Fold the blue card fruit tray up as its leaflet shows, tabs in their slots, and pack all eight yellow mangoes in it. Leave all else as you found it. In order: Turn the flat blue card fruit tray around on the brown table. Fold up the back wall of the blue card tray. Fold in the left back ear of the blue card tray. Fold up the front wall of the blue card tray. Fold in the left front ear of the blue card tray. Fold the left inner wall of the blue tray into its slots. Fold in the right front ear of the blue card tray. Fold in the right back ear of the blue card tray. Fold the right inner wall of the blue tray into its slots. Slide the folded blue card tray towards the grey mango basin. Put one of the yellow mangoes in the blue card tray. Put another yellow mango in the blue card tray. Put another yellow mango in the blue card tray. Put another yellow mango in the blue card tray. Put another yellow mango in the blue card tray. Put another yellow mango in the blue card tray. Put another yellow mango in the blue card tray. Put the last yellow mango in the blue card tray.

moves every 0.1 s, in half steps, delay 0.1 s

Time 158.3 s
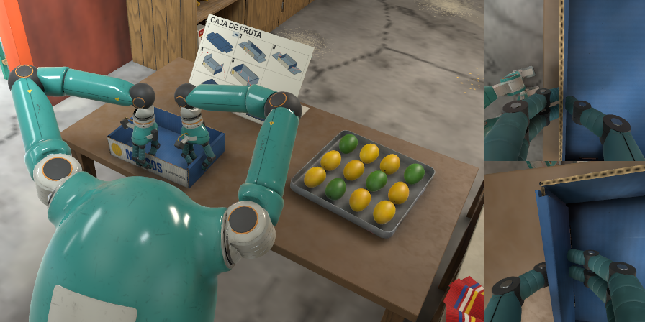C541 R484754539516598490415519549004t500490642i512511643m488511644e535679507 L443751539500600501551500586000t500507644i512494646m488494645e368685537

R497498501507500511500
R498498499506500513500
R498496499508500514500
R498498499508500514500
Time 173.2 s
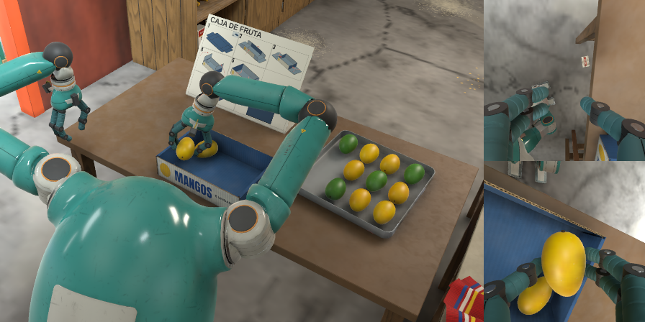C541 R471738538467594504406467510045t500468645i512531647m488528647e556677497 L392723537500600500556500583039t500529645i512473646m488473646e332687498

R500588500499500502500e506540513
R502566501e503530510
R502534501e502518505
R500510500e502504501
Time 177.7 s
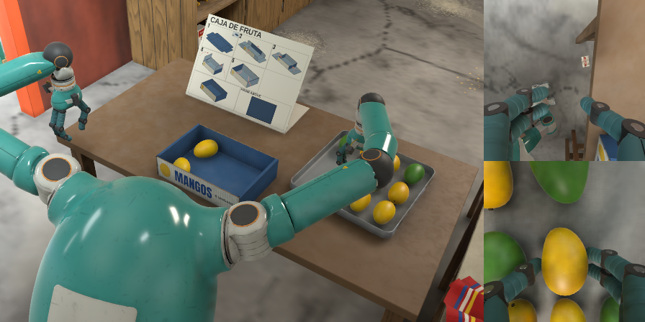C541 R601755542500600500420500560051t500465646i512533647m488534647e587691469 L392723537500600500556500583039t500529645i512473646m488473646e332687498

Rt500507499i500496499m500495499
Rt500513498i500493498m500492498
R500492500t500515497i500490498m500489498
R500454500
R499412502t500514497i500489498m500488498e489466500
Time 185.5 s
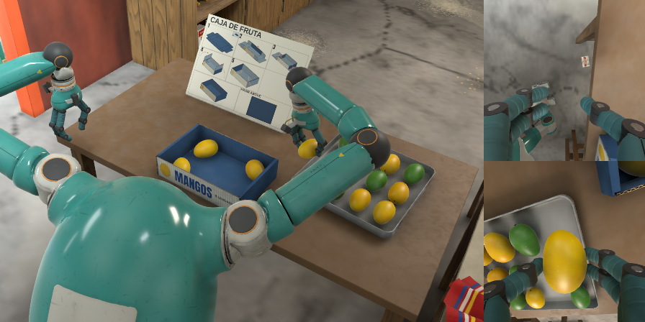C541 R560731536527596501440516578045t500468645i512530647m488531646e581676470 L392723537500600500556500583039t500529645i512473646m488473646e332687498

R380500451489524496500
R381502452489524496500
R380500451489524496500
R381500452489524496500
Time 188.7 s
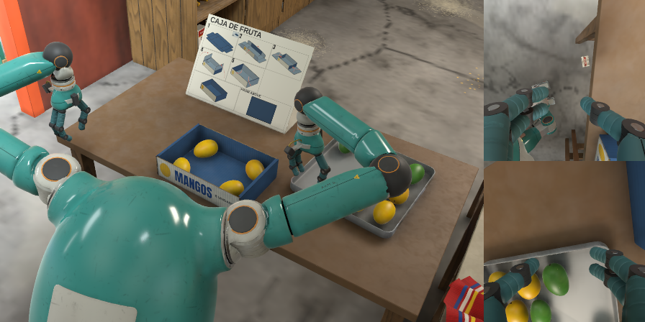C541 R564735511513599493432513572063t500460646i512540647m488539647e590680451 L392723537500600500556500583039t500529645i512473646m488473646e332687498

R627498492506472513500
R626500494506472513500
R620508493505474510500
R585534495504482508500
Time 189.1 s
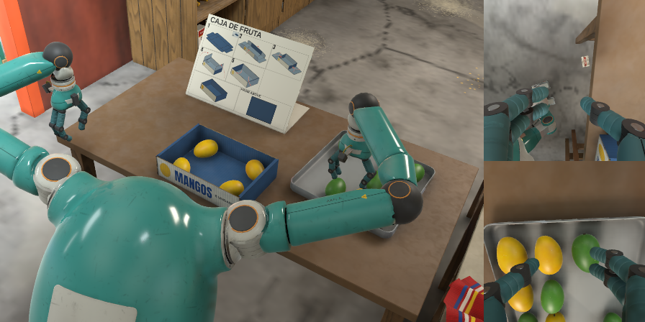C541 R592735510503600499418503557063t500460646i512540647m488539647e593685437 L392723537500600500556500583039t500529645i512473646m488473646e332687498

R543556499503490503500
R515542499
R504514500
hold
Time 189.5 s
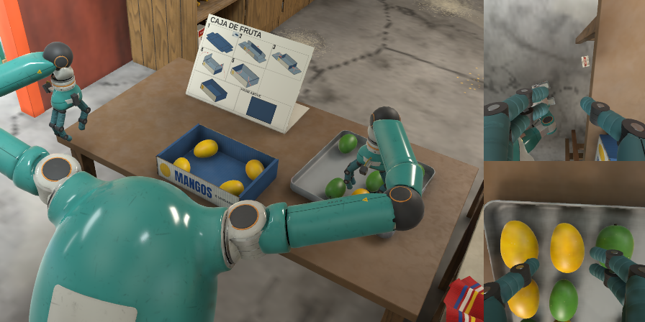C541 R601744509500600500414500552063t500460646i512540647m488539647e594687434 L392723537500600500556500583039t500529645i512473646m488473646e332687498

hold
R494532504t500505500i500495500m500495500
R490560505
R493556502t500505500i500495500m500495500
R497534501t500505500i500495500m500495500
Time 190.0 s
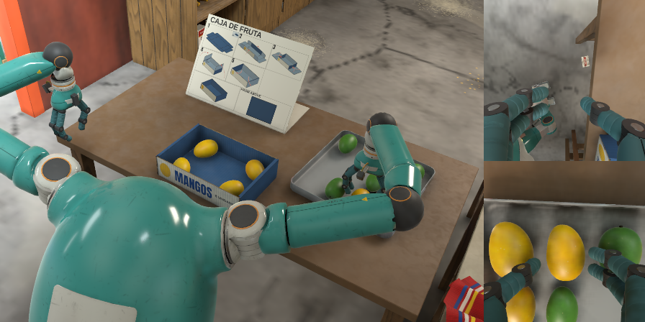C541 R600750509500600500414500552057t500463646i512537647m488536647e594688435 L392723537500600500556500583039t500529645i512473646m488473646e332687498

R498516499t500505500i500495500m500495500
Rt500500499i500494500m500499500
Rt500499500i500494500m500501500
Rt500504499i500498499m500497499
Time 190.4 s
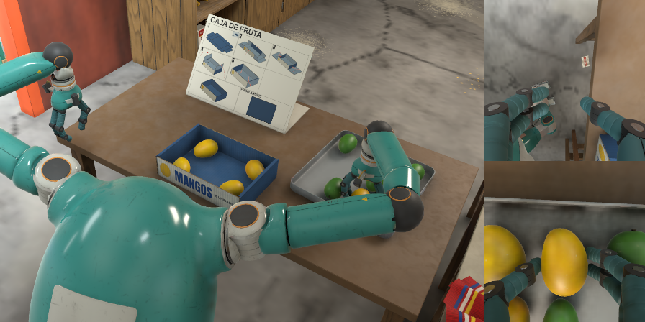C541 R600755509500600500414500552051t500465645i512532647m488533647e594689435 L392723537500600500556500583039t500529645i512473646m488473646e332687498

Rt500511499i500496499m500493499
R502494501t500516497i500492498m500490498
R502456501t500515497i500491498m500490498
R497414501t500514497i500489498m500488498
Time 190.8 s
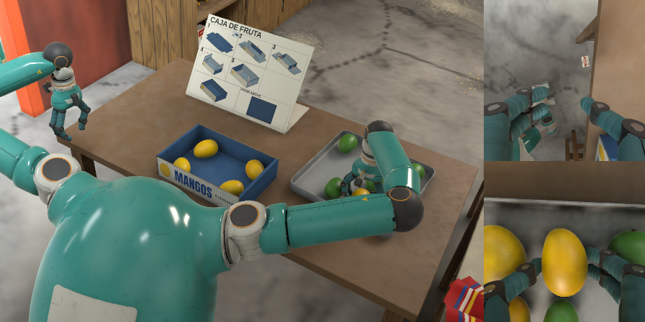C541 R600754509500600500414500552047t500468645i512531647m488533646e594689435 L392723537500600500556500583039t500529645i512473646m488473646e332687498

R490400503
R482410508
R452440520499506502500e494480523
R419468534501510503500
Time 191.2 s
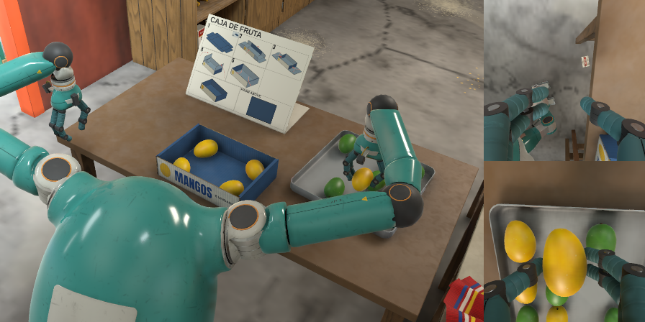C541 R597734511500600501415500553045t500469645i512530647m488531646e594686436 L392723537500600500556500583039t500529645i512473646m488473646e332687498

R397486543501512503500
R387496545501512503500
R384500547501512503500
R384500547502512505500e481478563
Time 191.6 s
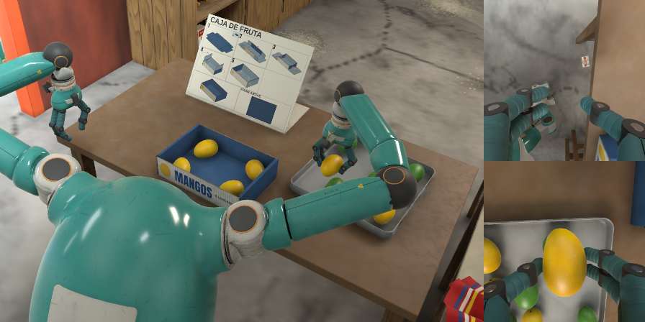C541 R574731520499600502420498560045t500469645i512530647m488531646e592683445 L392723537500600500556500583039t500529645i512473646m488473646e332687498

R384500547502514505500e475476567
R384498547503514503500e469476572
R384500547503512503500e463480576
R386498547503512503500e458484578
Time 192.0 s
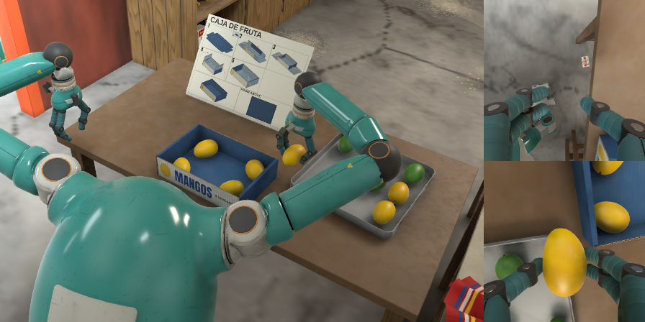C541 R548731531497600504426495568045t500469645i512530647m488531646e586678460 L392723537500600500556500583039t500529645i512473646m488473646e332687498

R386498547503514503500e449482579
R384500547503514503500e441480578
R384500547503514503500e435484576
R392504545503512503500e434488569
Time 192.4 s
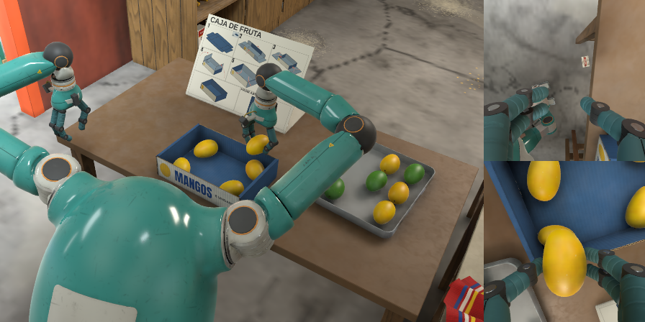C541 R522731541495600506434492575045t500469645i512530647m488531646e575674478 L392723537500600500556500583039t500529645i512473646m488473646e332687498

R416524537503508503500
R444550524501506503500
R474576512501504503500
R494590504
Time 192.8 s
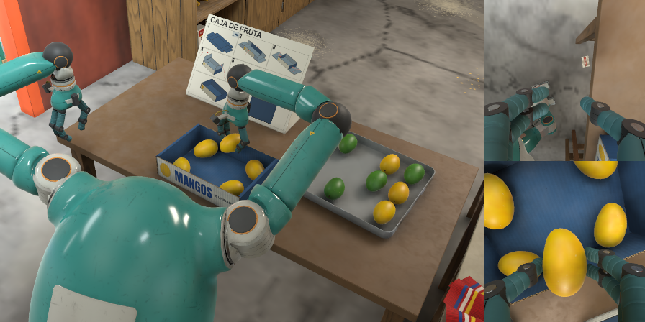C541 R505739548494600508439490578045t500469645i512530647m488531646e563674491 L392723537500600500556500583039t500529645i512473646m488473646e332687498

R503578499e507528509
R501558498
R500530500
hold
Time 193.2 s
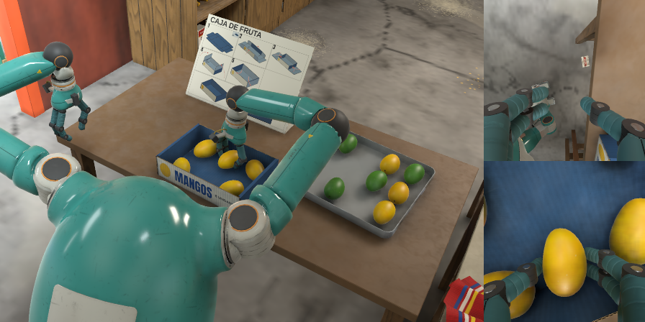C541 R505755548494599508439490579045t500469645i512530647m488531646e563680494 L392723537500600500556500583039t500529645i512473646m488473646e332686498

hold
R500496500t500510498i500492498m500492499
R500494500t500503500i500497500m500497500
R501492498t500499500i500501500m500501500
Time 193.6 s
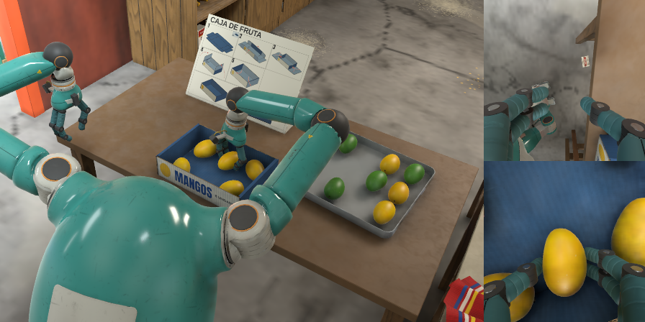C541 R505755548494599508439490579045t500469645i512530647m488531647e563681494 L392723537500600500556500583039t500529645i512473646m488473646e332687498

R503484499t500498500i500502500m500502500
R503448497t500497500i500503500m500503500
R507414494t500497500i500504500m500504500
R527416484500498500500t500494500i500508500m500506500e514464467
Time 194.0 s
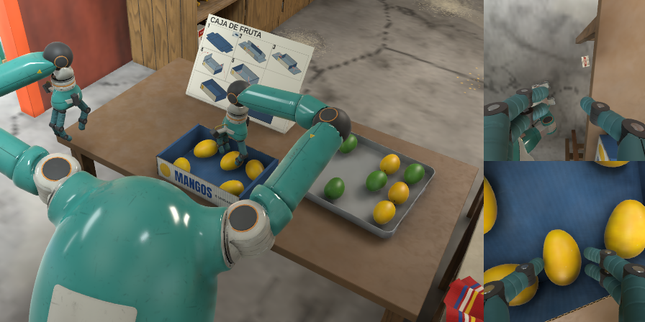C541 R506746548493599508439489579051t500466646i512532647m488534647e564679493 L392723537500600500556500583039t500529645i512473646m488473646e332687498

R552438475498494499500e530472454
R583466460497492497500t500496500
R604488451497492497500i500502500
R613500448497492497500
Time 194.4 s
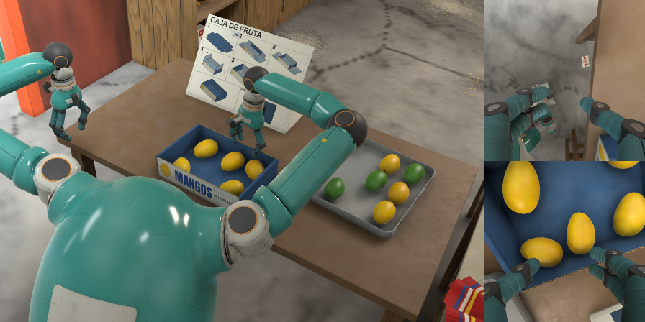C541 R520735541494600507436491576062t500460646i512539647m488539647e571674483 L392723537500600500556500583039t500529645i512473646m488473646e332687498

R613502448497490497500e559514415
R613500448497490497500e552514413
R613500448497490497500e543516414
R615502449496490499500
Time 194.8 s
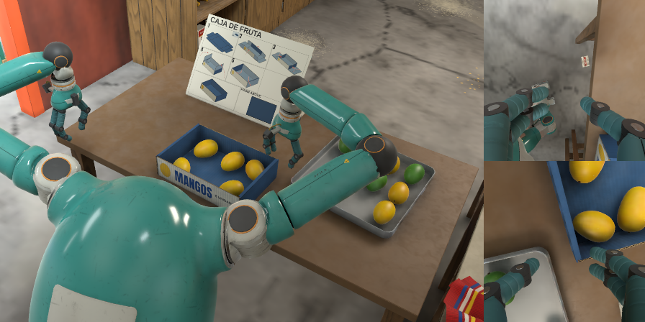C541 R545735529496600505430493571062t500460646i512540647m488539647e584677464 L392723537500600500556500583039t500529645i512473646m488473646e332686498

R615500449497490497500
R613500448499490497500
R611500448499490497500
R613500448497490497500
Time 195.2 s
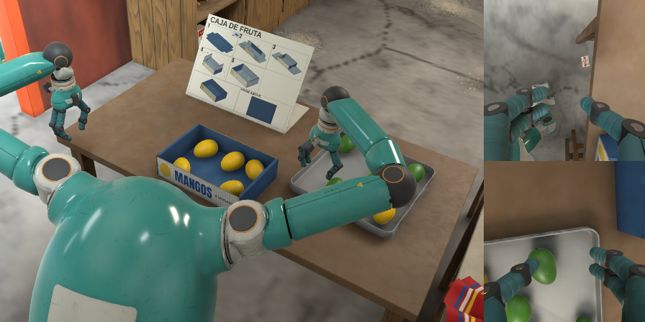C541 R570735518496600504425495566062t500460646i512540647m488539647e592683446 L392723537500600500556500583039t500529645i512473646m488473646e332687498

R613500448497490497500
R612500450497490497500
R612500450498490495500
R610502451497492497500
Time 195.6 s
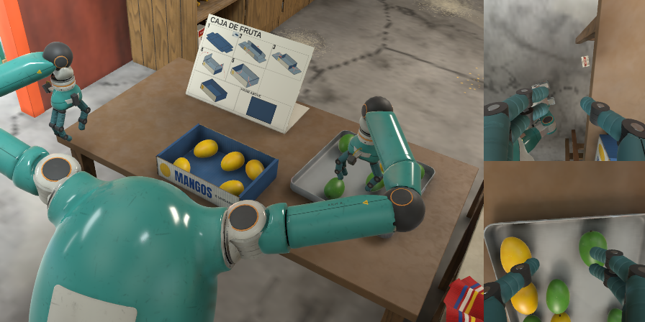C541 R596735506498600501420498560062t500460646i512540647m488539647e594686433 L392723537500600500556500583039t500529645i512473646m488473646e332687498

R603508453499492497500
R572534467499494497500
R538556484499496497500
R515542495
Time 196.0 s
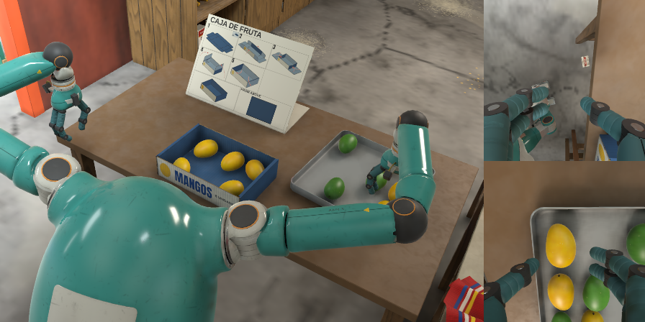C541 R615740498499600500417499556062t500460646i512540647m488539647e594688427 L392723537500600500556500583039t500529645i512473646m488473646e332687498

R503514499
hold
hold
R497532503t500504500i500496500m500496500
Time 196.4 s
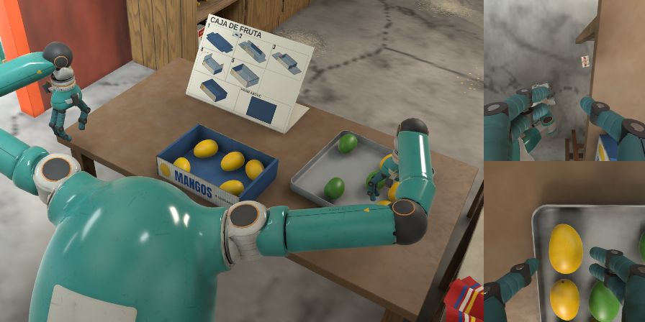C541 R616744497500600500417500555062t500460646i512540647m488539647e594689426 L392723537500600500556500583039t500529645i512473646m488473646e332687498

R496560505t500505500i500495500m500495500
R497556501500498500500t500505500m500495500
R500534500t500505500i500495500m500495500
R500516500t500505500i500494500m500495500
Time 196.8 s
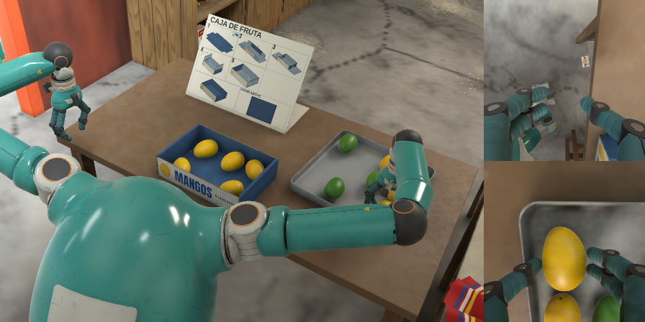C541 R615754498500600500416500554054t500464646i512535647m488535647e594690426 L392723537500600500556500583039t500529645i512473646m488473646e332687498

Rt500500499m500499500
Rt500499500i500494500
Rt500506499i500497499m500496499
Rt500512498i500494498m500492498
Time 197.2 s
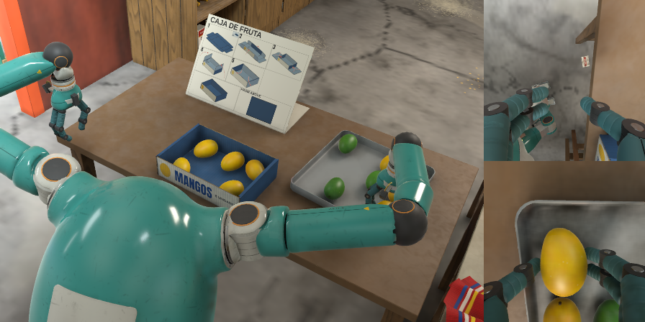C541 R615755498500600500416500554051t500464646i512531647m488534647e594690426 L392723537500600500556500583039t500529645i512473646m488473646e332687498

R500492500t500517497i500492498m500489498
R500452500t500515497i500491498
R498410499i500489498m500489498
R489398500m500488498
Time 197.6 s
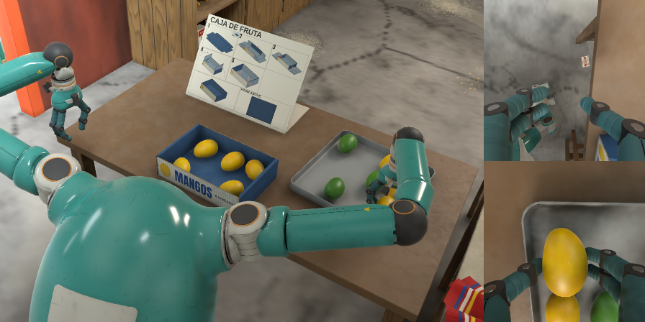C541 R615748498500600500416500554046t500469645i512531647m488532646e594689426 L393723537500600500556500583039t500529645i512473646m488473646e332687498

R473408505500498500500
R435442514499494502500
R400474523499492502500
R379490527501492503500
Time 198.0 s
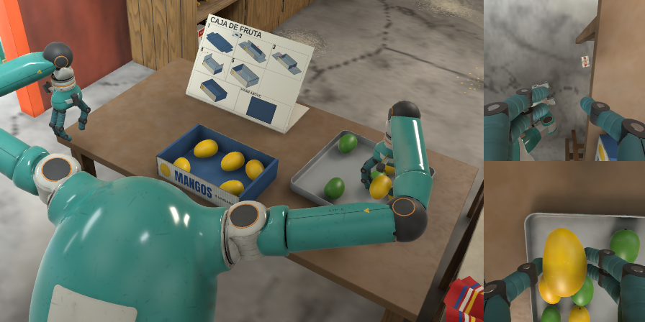C541 R605732500499600500415499552045t500469645i512530647m488531646e594688427 L392723537500600500556500583039t500529645i512473646m488473646e332687498

R372498527500490504500
R370502528500490504500
R369500530500490504500e498486546
R369500530500490504500e494480557
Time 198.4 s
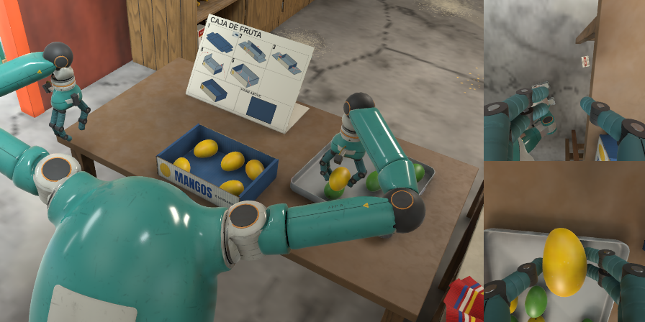C541 R577731506497600501411497546045t500469645i512530647m488531646e594687432 L392723537500600500556500583039t500529645i512473646m488473646e332687498

R370500528500490504500
R370500528500490504500
R372500529502490505500
R369500530502490505500
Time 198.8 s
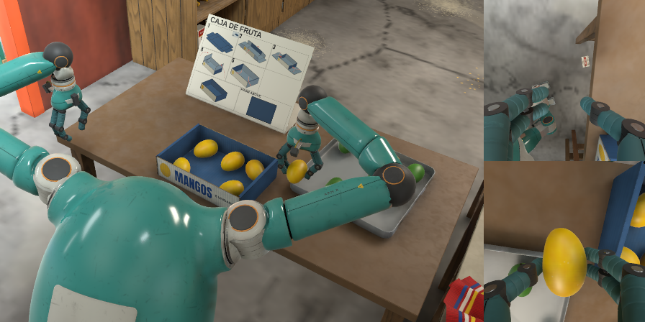C541 R548731512495600501408495539045t500469645i512530647m488531646e591682447 L392723537500600500556500583039t500529645i512473646m488473646e332687498

R367500530500490504500e460474596
R370498528501490503500e449470596
R372498529503490503500e441476595
R370500528502490505500e432482596
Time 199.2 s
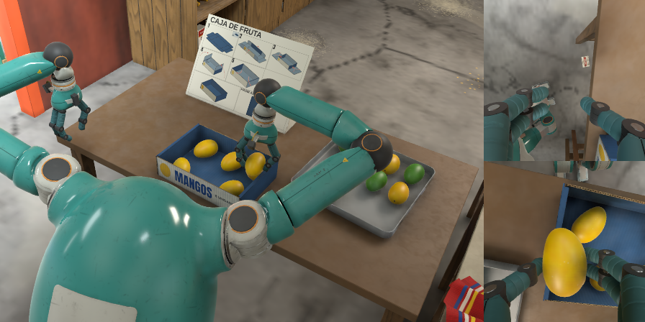C541 R519731519493600502405493532045t500469645i512530647m488531646e583677468 L392723537500600500556500583039t500529645i512473646m488473646e332687498

R374502528500490504500e428488591
R395520525500492504500e433498576
R423542518501494503500e449508556
R460572511e478526537
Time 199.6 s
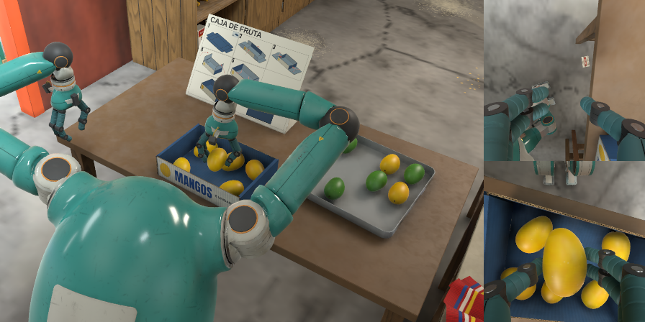C541 R494734524491600502404490525045t500469645i512530647m488531646e567675487 L392723537500600500556500583039t500529645i512473646m488473646e332687498

R490592505e498538523
R502586501
R503562499
R501534498
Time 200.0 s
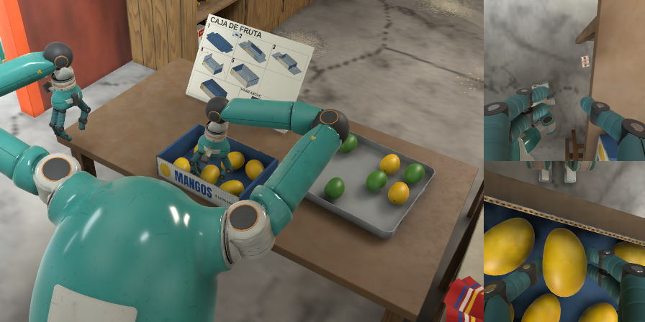C541 R490752525490600502404490524045t500469645i512530647m488531646e564681494 L393723537500600500556500583039t500529645i512473646m488473646e332687498

R500510500
hold
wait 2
R500496500t500510498i500493499m500493499
R502494501t500503500i500497500m500497500
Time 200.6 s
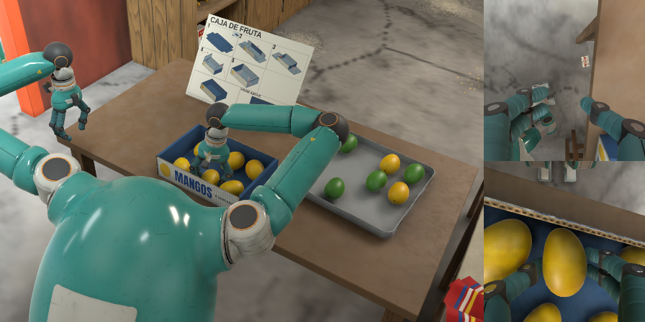C541 R490755525490599502404490524045t500469645i512530647m488531646e564684495 L392723537500600500556500583039t500529645i512473646m488473646e332687498

R502492501t500499500i500501500m500501500
R501482498t500498500i500502500m500502500
R503442499t500497500i500503500m500503500
R511406500t500496500i500504500m500504500e505456474
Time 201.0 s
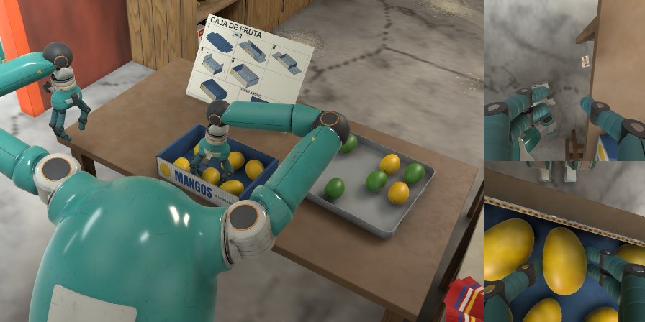C541 R491751525490600502404490524049t500466646i512532647m488533647e564683494 L392723537500600500556500583039t500529645i512473646m488473646e332687498

R539414504503502499500t500493500i500507500m500506500e522460459
R571444509503506497500
R601474516503510497500
R619492519504510495500
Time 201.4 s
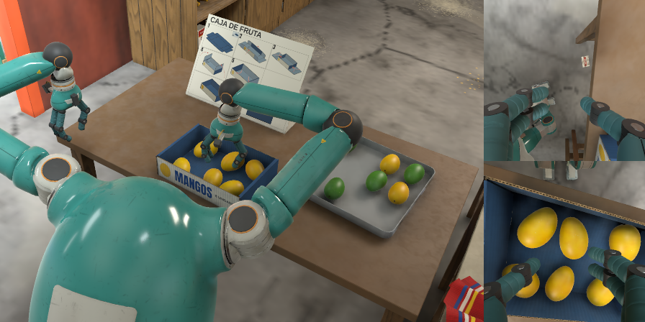C541 R502735527491600505404490527061t500460646i512538647m488538647e569676486 L392723537500600500556500583039t500529645i512473646m488473646e332687498

R627500520505510493500e555512433
R629500520505510493500e545510436
R627500520505512493500e539514442
R626502521505512493500e532516448
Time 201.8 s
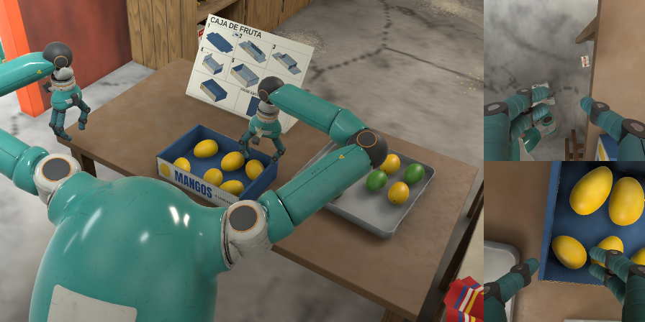C541 R530735531496600509406493534063t500459646i512539647m488539647e581679472 L392723537500600500556500583039t500529645i512473646m488473646e332687498

R626500521505510493500e526514452
R626500521507510494500e522514459
R626500521507512494500e517512466
R626500521507512494500e512508474
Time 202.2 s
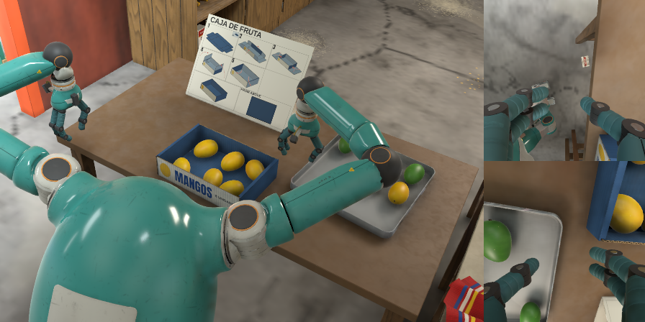C541 R559735536501599513409495542063t500459646i512539647m488539647e588682461 L392723537500600500556500583039t500529645i512473646m488473646e332687498

R626500521505512493500
R626500521505512493500
R625500521507510494500
R626500521507510494500
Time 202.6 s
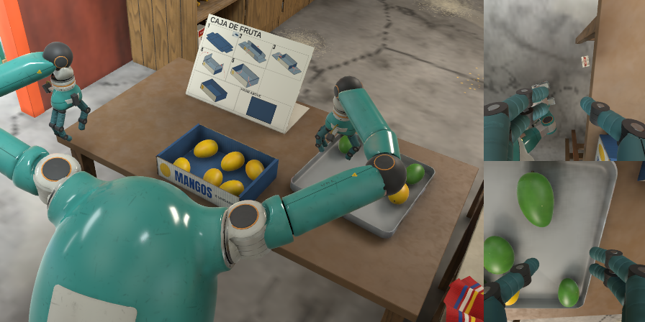C541 R587735540506599515413498550063t500459646i512539647m488539647e590685457 L392723537500600500556500583039t500529645i512473646m488473646e332687498

R628500522507512492500e497506520
R626500523507512492500e491502529
R621500524507510494500
R613506523505510493500
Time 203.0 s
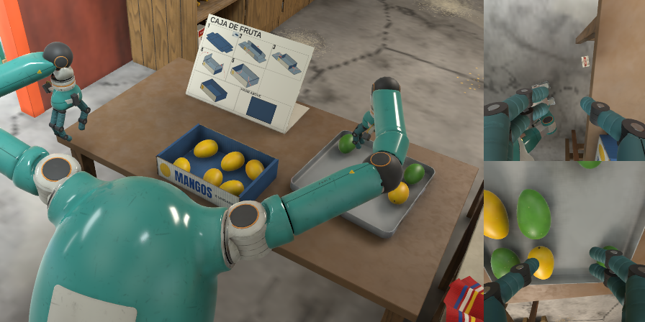C541 R615735545512597519418499557063t500459646i512539647m488539647e589686461 L392723537500600500556500583039t500529645i512473646m488473646e332687498

R582534520504508495500
R547556517
R520544510
R505516504501500496500
